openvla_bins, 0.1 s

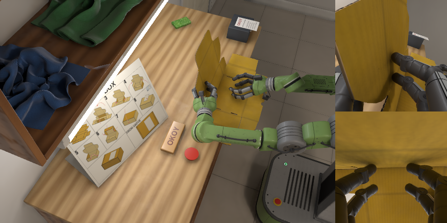R 308 -114 1459, -83 2 56, -36 75 -56, 44, tips 18 -29 147, 18 31 147, -18 30 147, -18 -30 147. L 161 -105 1357, 10 -72 68, 97 -9 -24, 4, tips 19 7 145, 18 -13 145, -18 -10 146, -18 9 146. Base. Camera 1999, 0 -59 -81

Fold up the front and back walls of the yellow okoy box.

128 128 128 128 128 128 93 128 128 128 128 128 128 128 128 128 128 128 128 127 128 128 128 129 126 61 128 131 128 128 123 128 128 125 128 128 132 128 128 128 128
